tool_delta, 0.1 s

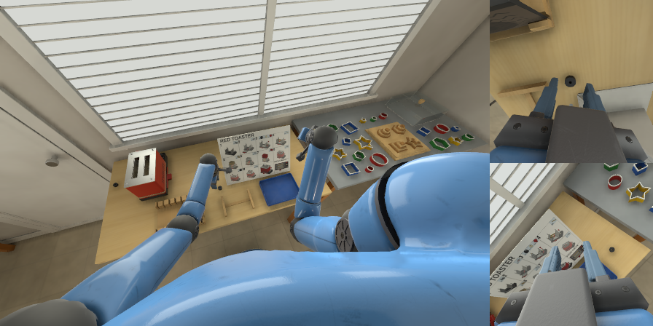R 274 544 506, 11 73 68, 92 19 -36, 40. L -169 839 430, -1 100 1, 10 -1 99, 46. Base. Camera 914, 0 83 56, 100 0 0

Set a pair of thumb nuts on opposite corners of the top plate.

R500500500 L485500511501499494500 B500500500
